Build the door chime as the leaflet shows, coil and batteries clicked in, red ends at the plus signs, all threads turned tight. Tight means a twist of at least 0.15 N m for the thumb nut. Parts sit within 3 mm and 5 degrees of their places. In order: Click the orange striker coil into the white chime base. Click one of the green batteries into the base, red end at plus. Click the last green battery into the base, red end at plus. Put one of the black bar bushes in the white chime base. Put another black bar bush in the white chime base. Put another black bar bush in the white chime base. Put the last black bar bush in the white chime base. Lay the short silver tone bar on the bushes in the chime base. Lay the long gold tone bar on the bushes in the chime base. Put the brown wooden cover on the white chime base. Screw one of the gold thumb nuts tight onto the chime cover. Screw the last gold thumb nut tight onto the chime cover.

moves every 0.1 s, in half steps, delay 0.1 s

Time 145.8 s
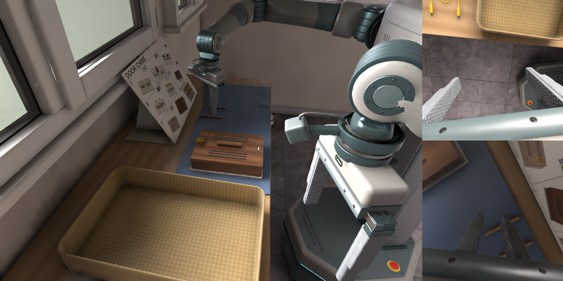C537 R500637480499600500426500567034e548555549 L547598314500600500494500600128e623551279

R511514568500450500500
R511514570500450500500
R511514570500450500500
R513514569500450500500
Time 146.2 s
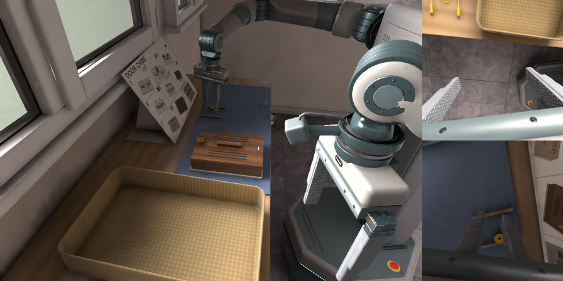C537 R501639491499600500410500544034e553556557 L548598314500600500494500600128e623551279

R510512566500452500500
R509510556502458499500
R508508543502466499500
R506504529
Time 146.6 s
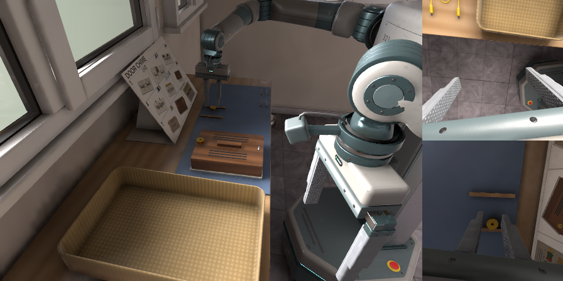C537 R502641500500600500402500520034e557557564 L548598314500600500494500600128e623551279

R504502515500490500500
hold
hold
hold
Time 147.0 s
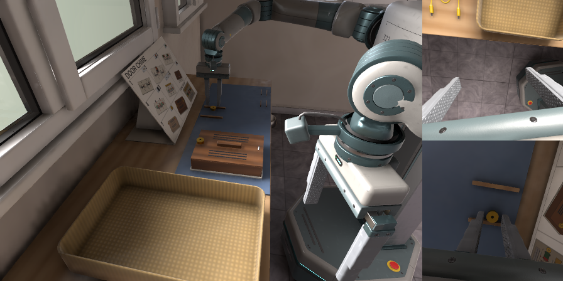C537 R503642502500600500401500516034e558558565 L547598314500600500494500600128e622551279

R502510501
R502522501
R502532501
R502534501
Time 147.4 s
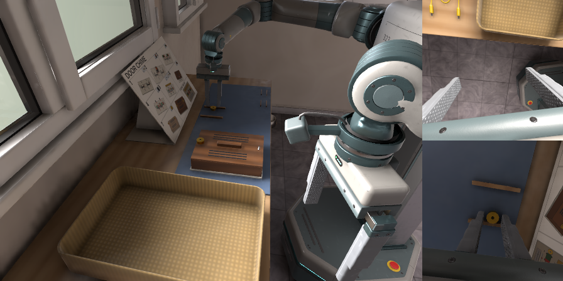C537 R503645502500600500401500516034e558559565 L547598314500600500494500600128e622551279

R501524502
hold
hold
R502500499500500500466
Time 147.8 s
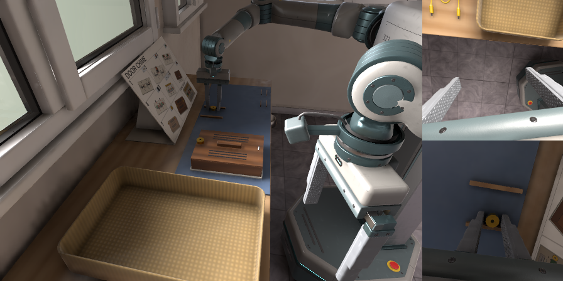C537 R503648502500600500401500516034e558561565 L547598314500600500494500600128e622551279

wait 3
R502498501
hold
hold
R502486501
R502472499
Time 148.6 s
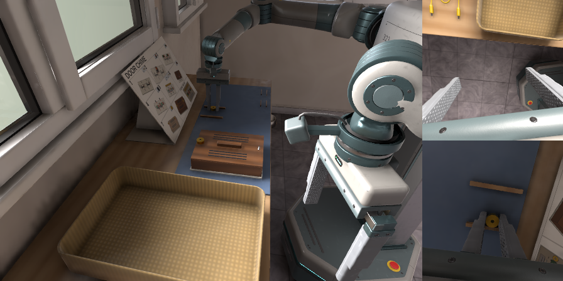C537 R503648502500600500401500516025e558561565 L547598314500600500494500600128e622551279

R507448490500496500500
R515432473500490500500
R526436439500476500500e481462470
R540452408500464500500
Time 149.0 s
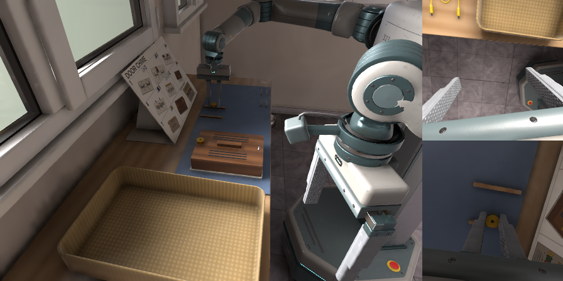C537 R504639498499600500401499511025e557556564 L548598314500600500494500600128e622551279

R550470384499456498500
R557478376499454498500
R558480374500452500500
R558480376500452500500
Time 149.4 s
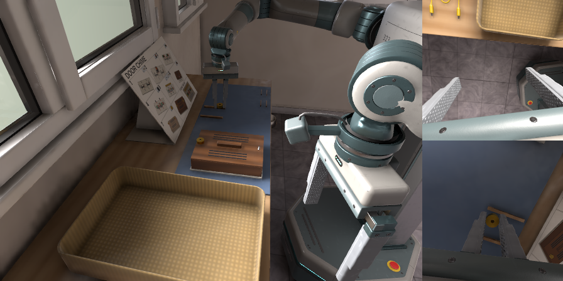C537 R511635481500600500401500489025e551553553 L547598314500600500494500600128e622551279

R558480376498452501500
R558480374498452499500e461484407
R558480374498452499500e462488403
R558480374500452500500e464488396
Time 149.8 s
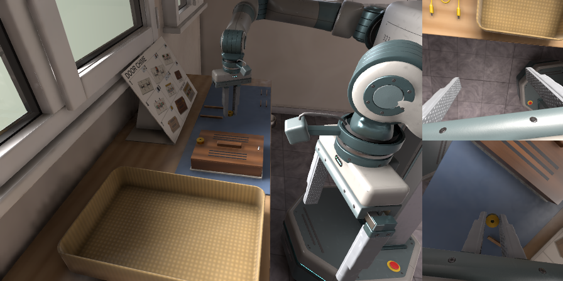C537 R522632458500600500408500460025e544551539 L547598314500600500494500600128e622552279

R558480374500452500500e468492393
R558482374500452500500e472492385
R558480374498452501500e477492382
R557480376498452501500e482494385
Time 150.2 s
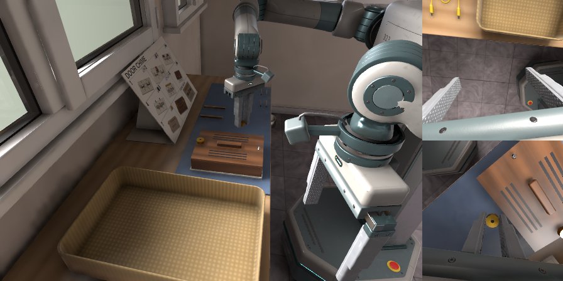C537 R531629437500600501423500437025e540549521 L547598314500600500494500600128e622551279

R554482383498456501500e488496389
R547486395500460500500e492498398
R537500425500470500500
R522510454
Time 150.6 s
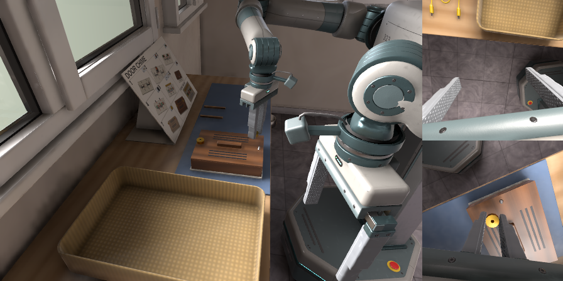C537 R538627421500600500438500422025e538548504 L548598314500600500494500600128e622551279

R511514480
hold
hold
hold
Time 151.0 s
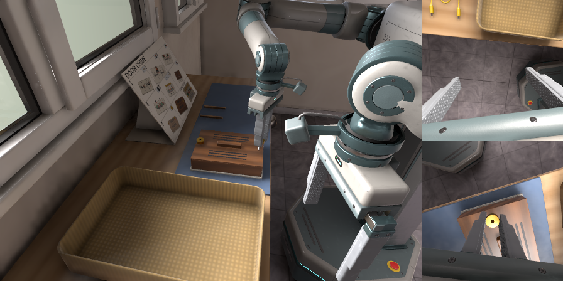C537 R540629417500600500442500419025e538550501 L547598314500600500494500600128e622551279

R502498501
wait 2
R501502504
R499504504
R499508504
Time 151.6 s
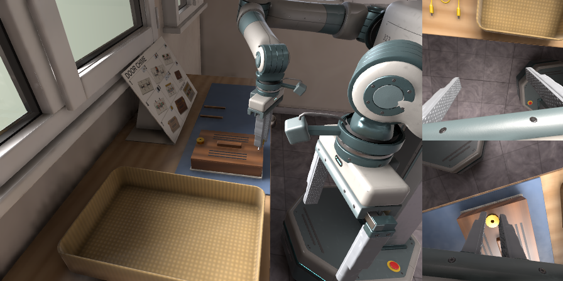C537 R540629417500600500442500419025e538550501 L548598314500600500494500600128e622551279

R501510504
R501510502
R502514501
R502520501
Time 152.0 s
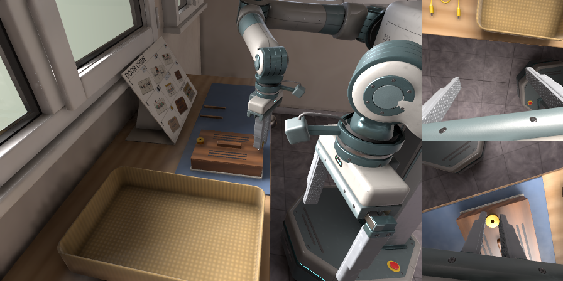C537 R539631417500600500442500419025e538551501 L547598314500600500494500600128e622551279

R502520501
hold
hold
R502502501500498500500
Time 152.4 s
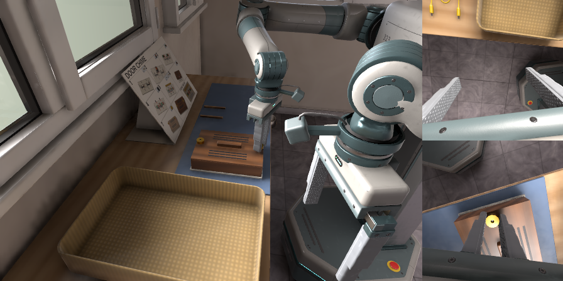C537 R539634417500600500442500419025e537553501 L548598314500600500494500600128e622551279

hold
hold
hold
R501502502500546500500
R501502502498592501500
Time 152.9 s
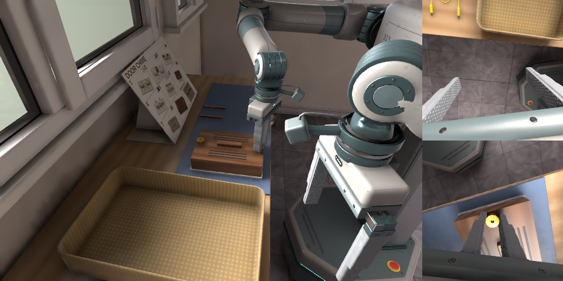C537 R539634417500600500434500425025e537553501 L548598314500600500494500600128e622551279

R501502502498628501500
R501500502500642500500e501492496
R499500502500648500500
R499500502500650500500
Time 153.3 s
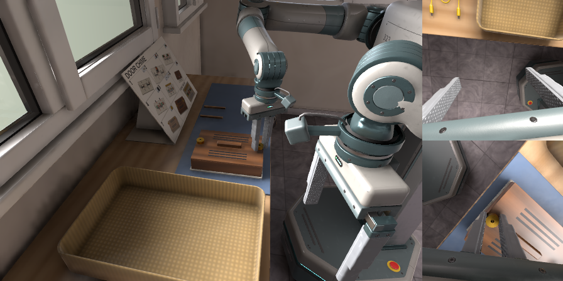C537 R539634417500600500400500493025e538552501 L548598314500600500494500600128e622551279

R499500502500648500500
R499500504500648500500
R499500504500648500500
R501500504500648500500e501486498
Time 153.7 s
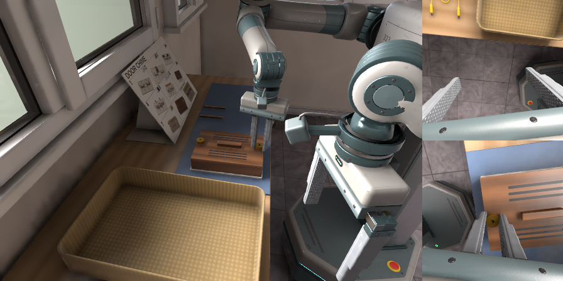C537 R539634417500600500420500560025e538550501 L548598314500600500494500600128e622551279

R501500504500648500500
R502500506500648500500
R502498506500648500500
R504498505500648500500
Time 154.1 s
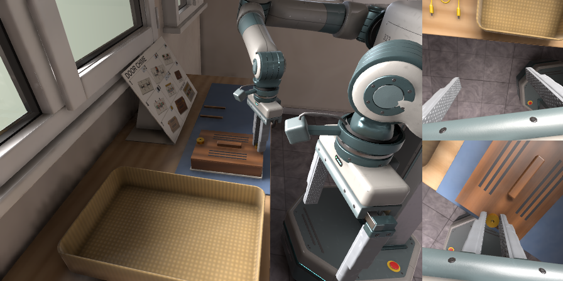C537 R538634417500600500500500600025e538548501 L547598314500600500494500600128e622551279

R504498505500648500500
R504498505500648500500
R504498505500648500500e503482495
R505498503500640500500
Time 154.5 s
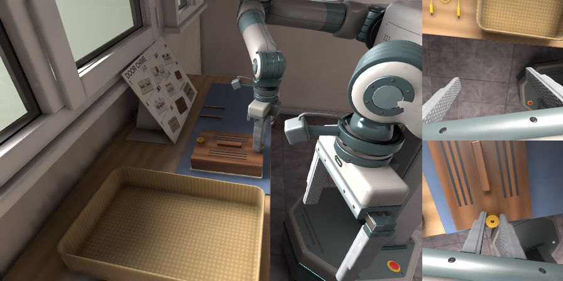C537 R539634418500600500574500568025e538546501 L548598314500600500494500600128e622551279

R505498503500602500500
hold
hold
hold
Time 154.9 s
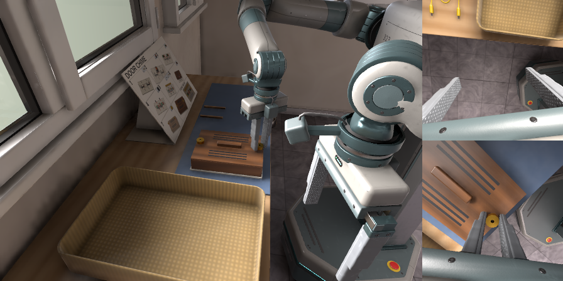C537 R539634418500600500592500539025e539544500 L547598314500600500494500600128e622551279

R503498503500502500500
hold
hold
R503498503500500500510
R503498503500500500508
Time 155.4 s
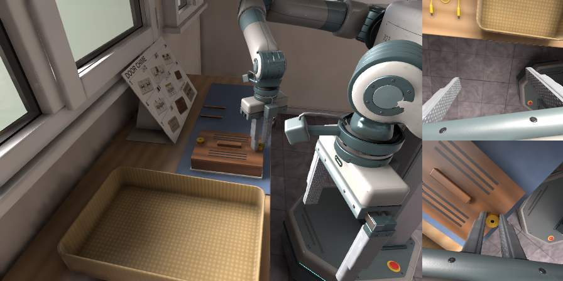C537 R539634418500600500592500538025e539544500 L547598314500600500494500600128e622551279

hold
hold
R502498499
R501498498
R501498498500474500500
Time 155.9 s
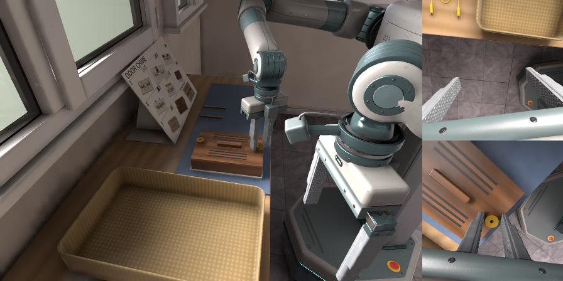C537 R539634418500600500592500538033e539544500 L547598314500600500494500600128e622551279

R502498499500432500500
R502498499500390500500
R502498501500366500500
R501498502500356500500
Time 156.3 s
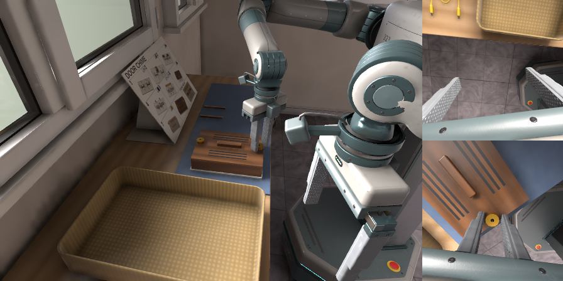C537 R539634417500600500571500570033e538546500 L548598314500600500494500600128e622551279

R501498502500354500500
R501498502500354500500e498512501
R501498502498354501500
R502498501498354501500
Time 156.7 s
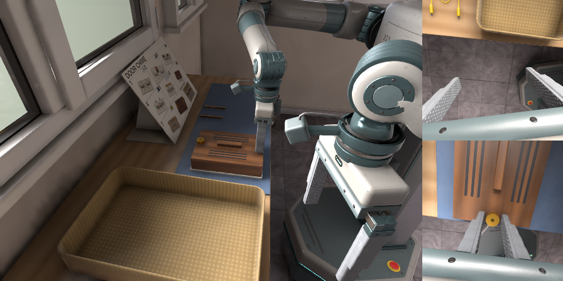C537 R539634417500600500498500600033e538548501 L547598314500600500494500600128e622551279

R502500501498352501500
R502498501500352500500
R502498501500352500500
R501498502500354500500e499508498
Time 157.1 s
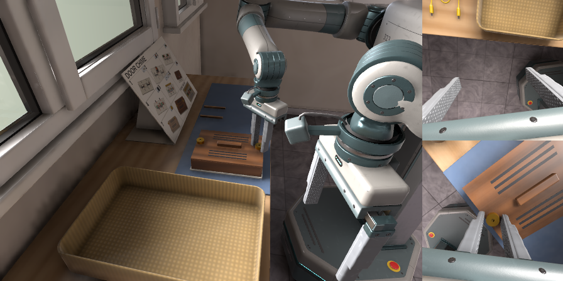C537 R539634417500600500426500567033e538550501 L547598314500600500494500600128e622551279

R501498502500354500500
R501498502498354501500
R502498501498352501500
R502498501498352501500
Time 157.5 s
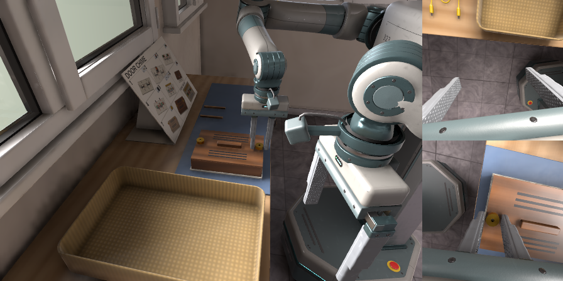C537 R539634417500600500402500481033e538552501 L548598314500600500494500600128e622551279

R503498503500352500500
R503500503500354500500
R503500503500354500500e499506498
R501498502500354500500
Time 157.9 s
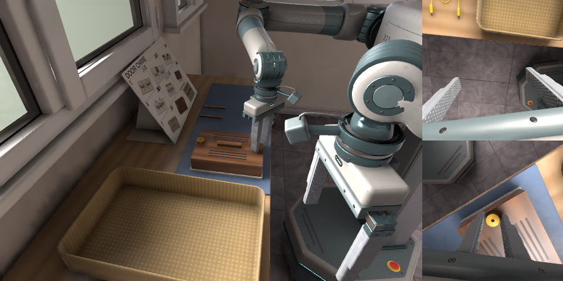C537 R539634417500600500447500415033e537554502 L547598314500600500494500600128e622551279

R501498502500352500500
R501498502500352500500
R502498501500352500500
R501498502500354500500
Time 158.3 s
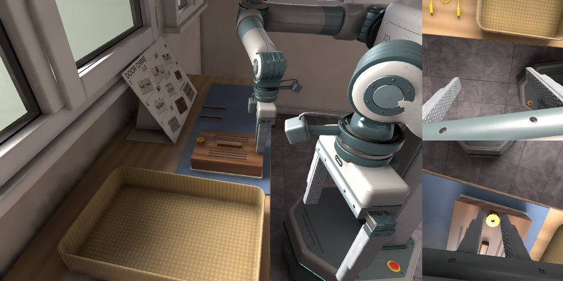C537 R539634417500600500516500401033e537555502 L547598314500600500494500600128e622551279

R502498501500354500500
R502498501500352500500e500502500
R502498501498352501500
R501498502498376501500
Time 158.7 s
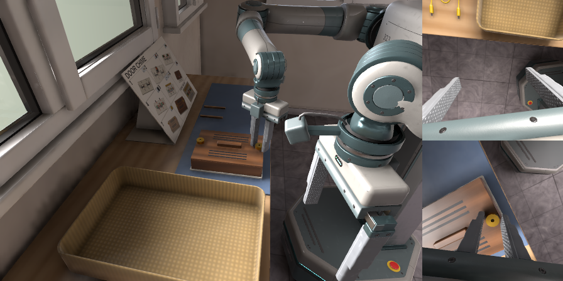C537 R539634417500600500588500453033e537555502 L548598314500600500494500600128e622551279

R501498502500422500500
R501498502501462502500
R502498501
R502498501500496500467
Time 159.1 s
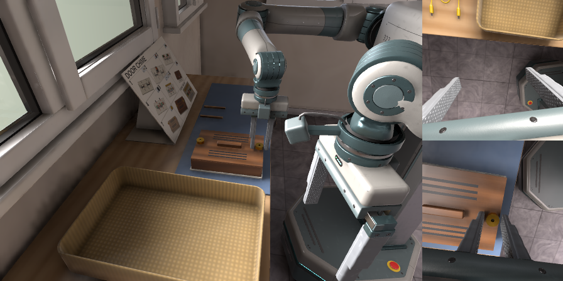C537 R539634417500600500599500486033e537555502 L547598314500600500494500600128e622551279

R502498501500500500500
hold
hold
R502498501500526500500
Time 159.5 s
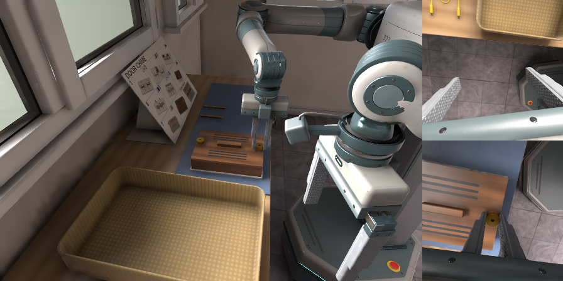C537 R539634417500600500599500486024e537555502 L547598314500600500494500600128e622551279

R502498501500568500500
R502498501500610500500
R502498501498634501500
R502498501498644501500e500494500
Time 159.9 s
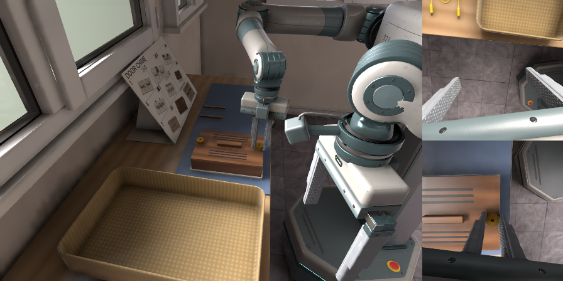C537 R539634417500600500581500442024e537555502 L547598314500600500494500600128e622551279

R502498501500646500500
R502498501500648500500
R502500501500648500500
R502498501500648500500
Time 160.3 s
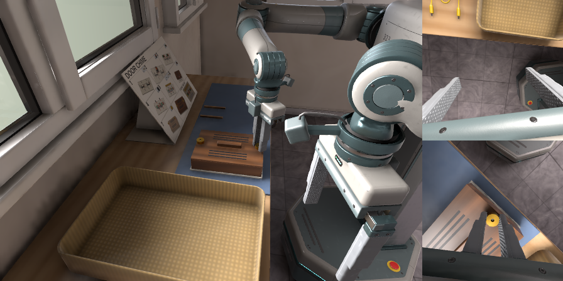C537 R539634417500600500523500403023e537554502 L547598314500600500494500600128e622551279

R502498501500648500500e501490496
R502498501500646500500
R502498501500646500500
R502498501500648500500
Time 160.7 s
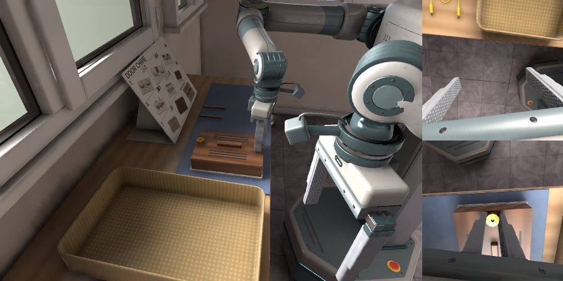C537 R539634417500600500445500417023e537553501 L548598314500600500494500600128e622551279

R502500501500648500500
R502498501500648500500
R502498501500648500500
R502498501500648500500e501492496
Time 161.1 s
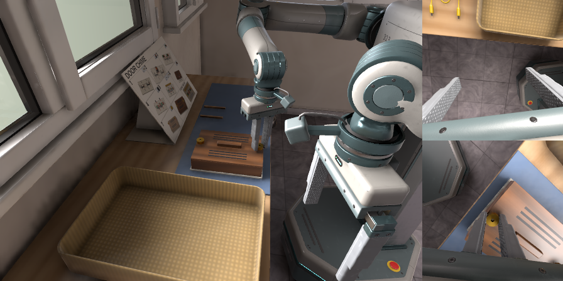C537 R539634417500600500401500484023e538552501 L547598314500600500494500600128e622551279

R502498501500648500500
R502498501500648500500
R502500501500648500500
R502500501500648500500
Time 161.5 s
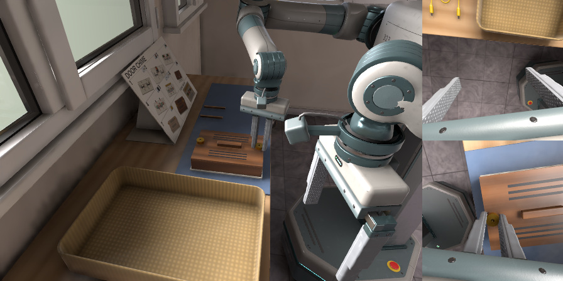C537 R539634417500600500421500562023e538550501 L547598314500600500494500600128e622551279

R502498501500646500500e501486498
R502498501500646500500
R502498501500648500500
R502498501500648500500
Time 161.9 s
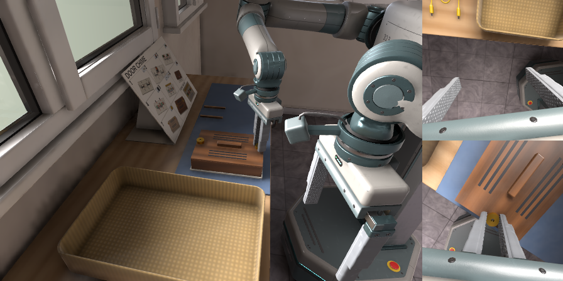C537 R539634417500600500502500600023e538548501 L547598314500600500494500600128e622551279

R502500501500648500500
R502500501500648500500
R502498501500648500500e502486493
R502498501500622500500
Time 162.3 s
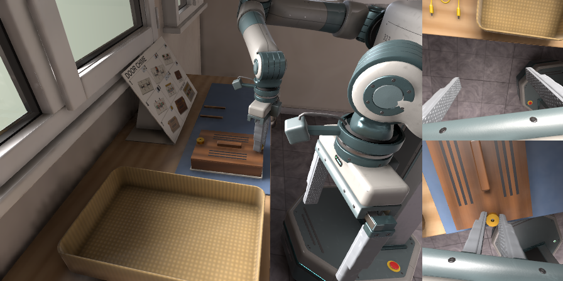C537 R539634417500600500575500566023e538546500 L548598314500600500494500600128e622551279

R502498501500578500500
R502498501500538500500
hold
hold
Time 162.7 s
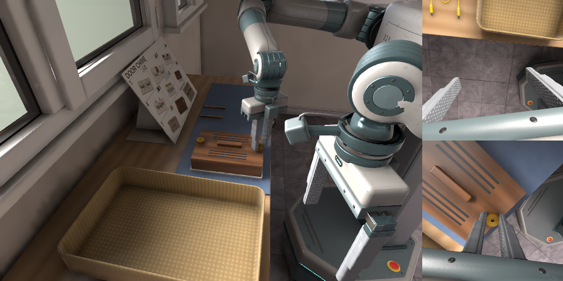C537 R539634417500600500593500538023e538545500 L547598314500600500494500600128e622551279

hold
R502498501500500500510
hold
hold
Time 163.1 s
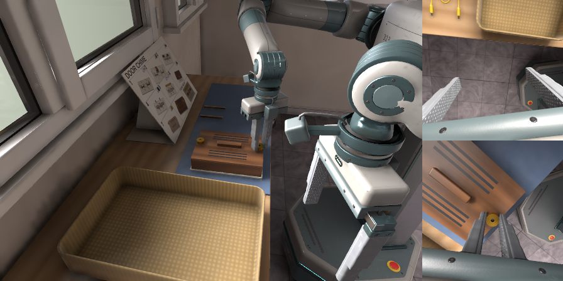C537 R539634417500600500593500537033e538545500 L548598314500600500494500600128e622551279

hold
R501500504500492500500
R501498504500454500500
R501498502500410500500
R501498502500376500500
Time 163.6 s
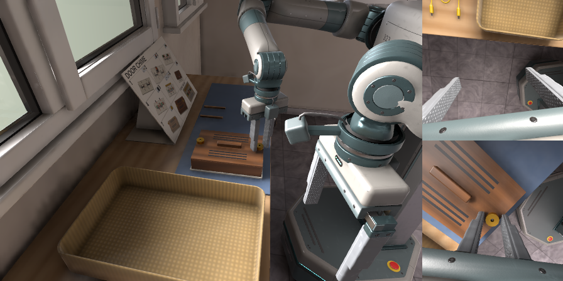C537 R539634417500600500584500555033e538545500 L548598314500600500494500600128e622551279

R501498502500360500500
R502498501500354500500e498512501
R502498501500354500500
R502498501500352500500
